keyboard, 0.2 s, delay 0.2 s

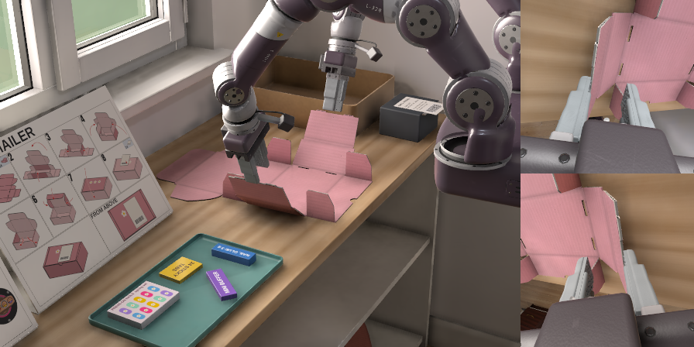R 155 744 1896, -18 93 -33, 43 37 82, 35. L -23 744 1559, 18 93 33, 43 -37 82, 35. Base. Camera 877, -1 44 90, 100 2 0

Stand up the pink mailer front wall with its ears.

R> a1 w1 L> a1
